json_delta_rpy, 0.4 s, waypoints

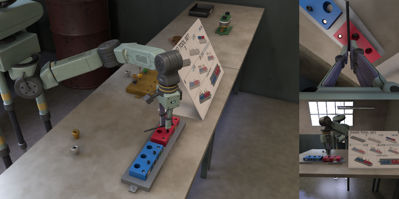R 829 23 91, 1 -1 -100, -71 70 -1, 4. Base. Camera 1118 -765 767, -34 75 -56, 91 41 -1

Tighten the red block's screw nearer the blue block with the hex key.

{"arm": {"position": {"x": -1.3, "y": 1.6, "z": 2.9}, "rotation": {"roll": 0.3, "pitch": 0.3, "yaw": -42.9}, "grip": 0.00}, "base": {"forward": -0.1, "left": 0.0, "turn_left": 0.0}}
